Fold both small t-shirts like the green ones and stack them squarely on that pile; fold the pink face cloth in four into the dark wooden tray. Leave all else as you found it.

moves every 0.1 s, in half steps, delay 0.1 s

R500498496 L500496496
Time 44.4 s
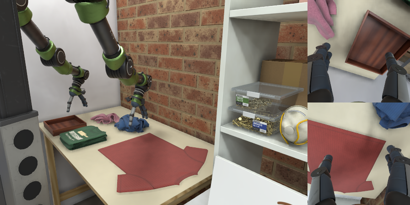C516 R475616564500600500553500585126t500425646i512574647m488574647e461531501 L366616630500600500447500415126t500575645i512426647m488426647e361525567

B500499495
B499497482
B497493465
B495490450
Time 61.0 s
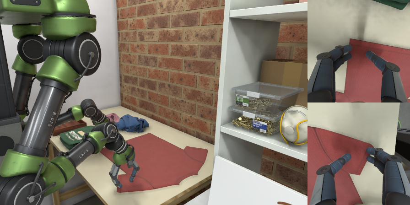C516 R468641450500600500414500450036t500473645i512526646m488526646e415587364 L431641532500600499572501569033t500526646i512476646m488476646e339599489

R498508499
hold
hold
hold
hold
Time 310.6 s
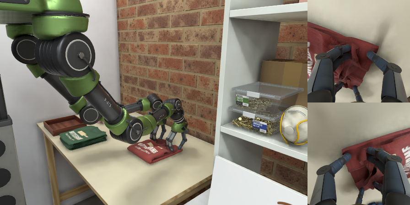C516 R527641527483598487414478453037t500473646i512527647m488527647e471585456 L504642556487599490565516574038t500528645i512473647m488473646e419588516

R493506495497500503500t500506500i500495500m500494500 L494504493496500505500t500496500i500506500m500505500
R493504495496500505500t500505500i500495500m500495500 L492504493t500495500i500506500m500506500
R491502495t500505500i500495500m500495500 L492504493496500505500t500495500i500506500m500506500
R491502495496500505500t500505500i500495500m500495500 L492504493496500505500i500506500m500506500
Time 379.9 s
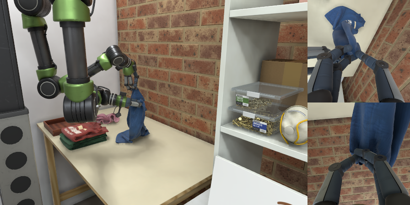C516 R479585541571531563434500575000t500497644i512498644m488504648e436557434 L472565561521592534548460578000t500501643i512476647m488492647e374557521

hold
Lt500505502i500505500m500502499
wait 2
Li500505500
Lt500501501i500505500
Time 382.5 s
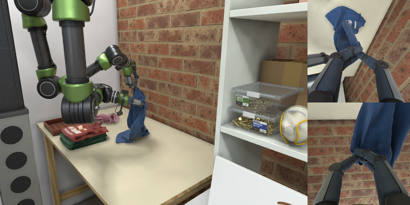C516 R482583537569538562431507572000t500497644i512498644m488504648e436557430 L472565560521592533549461578000t500501643i512500644m488494646e374557521

R526474452472490500500 L492496493497504503500
R526474452472488500500 L491496490497504503500
R528472448470486502500 L491494490497504503500
R528472446467484503500 L489494490497504501500
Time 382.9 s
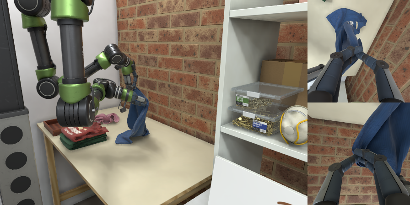C516 R486579529565548559427517566000t500497644i512498644m488504648e436556423 L471564559520593531551463577000t500501643i512500644m488494646e373557521

R527470444463482501500 L487494489496504500500
R527470444461482501500 L487494489496506500500
R525470443461480501500 L485494488495506502500
R525470443461478501500 L483492487
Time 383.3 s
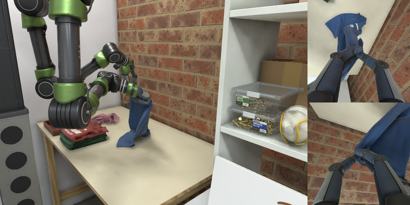C516 R491575521558561554420528553000t500498644i512498644m488505648e434555415 L469563557521594528554465577000t500501643i512500644m488494646e372557521

R525470443459474502500 L481490487497504503500
R525470443459472502500 L482490485497504503500
R524472441459472502500 L480490486497506503500
R524472441459472502500 L477492487497506503500
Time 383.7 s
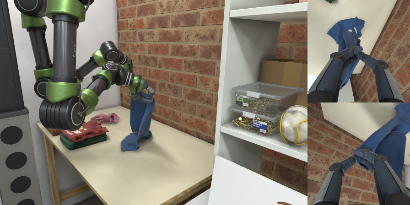C516 R494571512549573547413537533000t500499644i512498644m488506649e430554411 L468562554520595525556467576000t500501643i512500644m488494646e371557521

R525474439461472503500 L474492488497504503500
R525476437462472505500 L473494488497504503500
R525476437464472506500 L472494490497504503500
R528478436466472505500t500524483m500464480 L471494492
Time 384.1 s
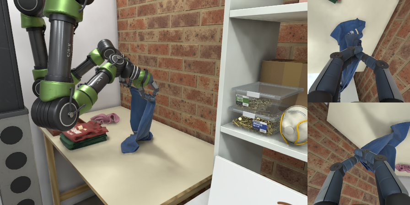C516 R497566504539583539408539509000t500503642i512497643m488512651e425553410 L465561550521595521559470575000t500500643i512500644m488494646e369557520

R528480436466474505500t500522484m500462479 L470494493499502504500
R528482436469476503500t500520485 L470494495499502504500
R521482450475474506500t500516488m500476485 L478494485
R517482455477476504500m500484489 L481494482497504501500
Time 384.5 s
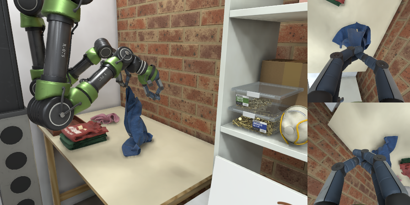C516 R501564495532590529407536491000t500508639i512495642m488493643e420553412 L461561549520596520561472574000t500500643i512501644m488494646e366557520

R515484459479476505500i500486492m500484490 L484496481
R515486461481478506500t500487507i500509505m500511504 L484496481496504500500
R514486462483478506500 L485498484
R513488464483480506500 L485498484
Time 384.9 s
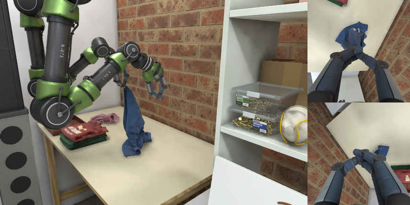C516 R504561487525594521409530472000t500506640i512496643m488495644e419554417 L458560546520596518563474573000t500500643i512501644m488494646e364557520

R511490470487484506500 L488498487498502499500
Rt500489505i500508504
R502496490m500509504
Rt500488504
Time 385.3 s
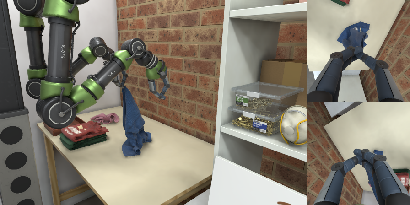C516 R506560483521596517411526463000t500506640i512497643m488496644e420555422 L457560544520597517563474573000t500500643i512501644m488494646e362557520

Ri500509504 L496498499
hold
Rt500489504
hold
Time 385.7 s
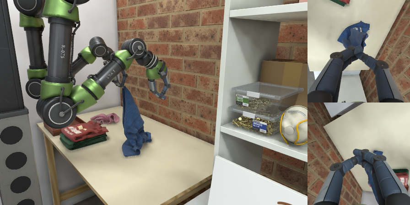C516 R506560482520596517411525462000t500504640i512496643m488495643e420555422 L457560544520597516563474573000t500500643i512501644m488494646e362557520

Rt500490504
R496498499i500510505
Rt500490503
Rm500511505
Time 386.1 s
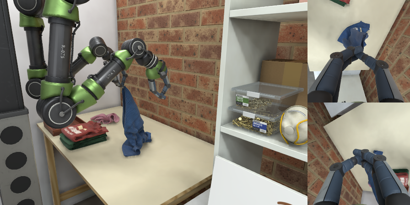C516 R506560482520596517411525463000t500504640i512495642m488495643e420555422 L457560544520597516563474573000t500500643i512501644m488494646e362557520

Rt500490503
Rt500491503m500511505
Ri500511506
Rt500491503
R496500500t500490503i500512506m500512506 L498498499
R491508501505506498500t500484504i500518507m500519507 L501488498503498497500
R484514503510510495500t500473504i500525507m500530507 L503478499508496495500
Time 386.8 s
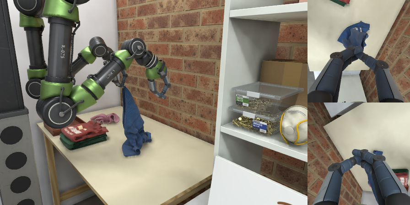C516 R506560482520596517411525463000t500502639i512494642m488493642e420555422 L457560544520597516563474573000t500500643i512501644m488494646e362557520

R478522502515516495500t500465504i500538508m500536507 L505468498512494492500
R473524503517518494500m500535508 L505462498514494492500
R471526504522518493500t500466506i500538510 L507458498516492491500
R470528506524520494500t500486502m500519502 L509456499516492491500
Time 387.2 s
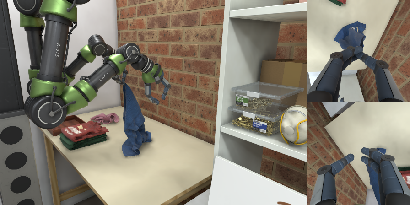C516 R503563483525594522409530473028t500474642i512521648m488518648e414553416 L458555544523594523560467573000t500500643i512501644m488494646e363557520

R468532505525522494500t500496501i500505499m500508500 L511452500517492489500
R465534508529522496500t500501501m500504499 L511450500517492489500
R462536510534522495500t500502501i500500499 L513446500519492488500
R459536513536522496500t500502501i500499499m500500499 L513442500521490489500
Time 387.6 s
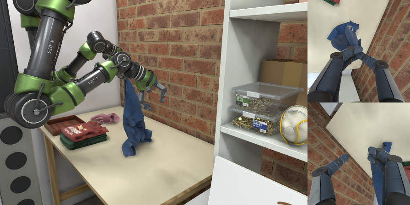C516 R498569485531589533407536489045t500467643i512530648m488529648e408548405 L460547545527590533554457572000t500500642i512501644m488494646e367557520

R457538514539522497500 L515440501521490489500
R456540516540520500500t500501501m500499499 L517436500519490488500
R455540518542520501500t500501501 L516436502519490488500
R454540519544518503500t500501501 L518434502519490488500
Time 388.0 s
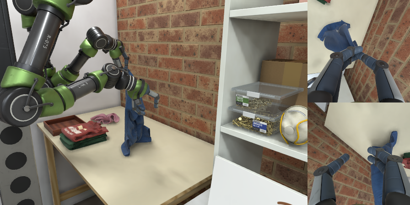C516 R491575487537581547408537508043t500469644i512529647m488529647e407542392 L463537545531584545547446569000t500500642i512501644m488494646e372557519

R454538521547516505500t500501501i500499500 L518436504519490488500
R453538523547514505500 L518436502519490488500i500518489
R455536524548510507500t500501500i500499499 L518438502519492488500
R457534525546508508500t500501500 L518442504519492490500
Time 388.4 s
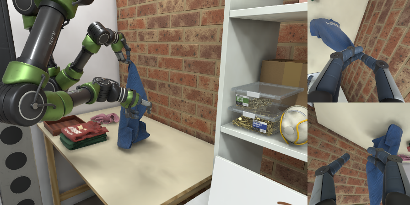C516 R485581490540570560408532524041t500470645i512529647m488528647e415538382 L466528546533577554540437566000t500500642i512501644m488494646e380556517

R459530523545506510500 L516446504516494491500
R459528523543504511500 L513448505514494492500
R462526522539502510500 L513452505512494492500
R464524523537500509500 L513454505511494493500
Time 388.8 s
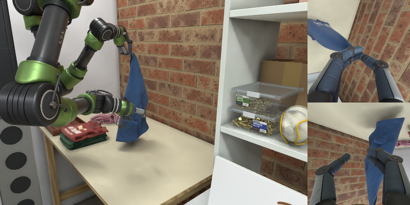C516 R478586495539552576408518535040t500471645i512528646m488528647e426537377 L469518547535569563534428560000t500499642i512501644m488494646e386555515

R466522522533500508500 L511460504511494493500
R469520521531500509500 L509462503510496495500
R472518519529498508500 L509466503510496495500
R474516518527498508500 L508468503508496495500
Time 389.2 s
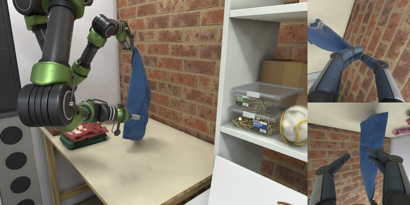C516 R473590499537539584407507537040t500471645i512528646m488528647e435538378 L472511547535564568530423557000t500499642i512501644m488494646e391554514

R481510512 L504478501
R489506507509498503500
L497494501
R496500500
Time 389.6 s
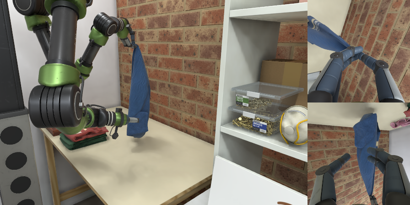C516 R470591501535532588407501537040t500471645i512528646m488528647e440539379 L473508547535562570527421555000t500499642i512501644m488494646e394553513

hold
hold
hold
hold
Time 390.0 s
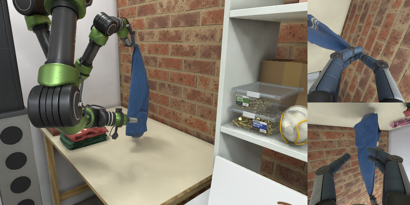C516 R470591501534532588407500536040t500471645i512528646m488528647e439539379 L473507548535562571527421555000t500499642i512501644m488494646e394553513

hold
L495500502
hold
hold
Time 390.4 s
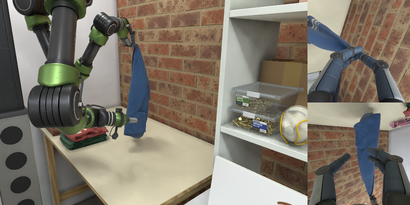C516 R470591501534532588407500536040t500471645i512528646m488528647e439539379 L473507548535562571527421555000t500499642i512501644m488494646e394553513

L497498501
hold
hold
hold
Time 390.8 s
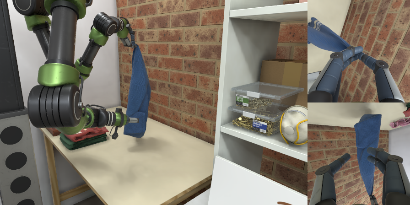C516 R470591501534532588407500536040t500471645i512528646m488528647e439539379 L473507548535562571527421555000t500499642i512501644m488494646e394553513

hold
hold
hold
hold
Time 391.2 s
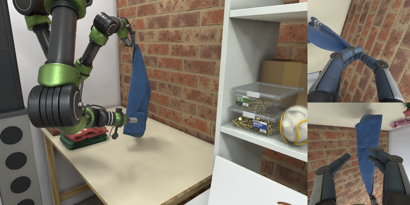C516 R470591501534532588407500536040t500471645i512528646m488528647e439539379 L473507548535562571527421555000t500499642i512501644m488494646e394553513

hold
hold
hold
hold
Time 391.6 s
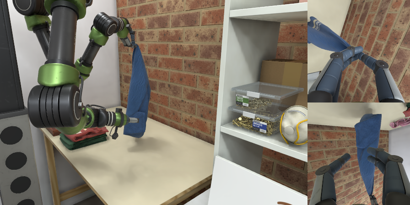C516 R470591501534532588407500536040t500471645i512528646m488528647e439539379 L473507548535562571527421555000t500499642i512501644m488494646e394553513

hold
hold
hold
hold
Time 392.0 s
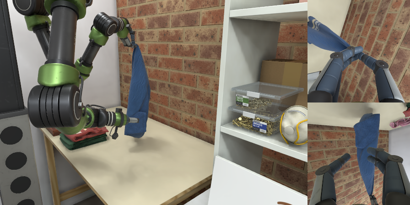C516 R470591501534532588407500536040t500471645i512528646m488528647e439539379 L473507548535562571527421555000t500499642i512501644m488494646e394553513

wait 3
R512510496493510506500 L501500498496506505500
R528522493487518512500 L506500496491510507500
R538530490483524517500 L511498493488514510500
R540532489482526521500 L513498494487516512500
R537532486481526523500 L515498493487518512500
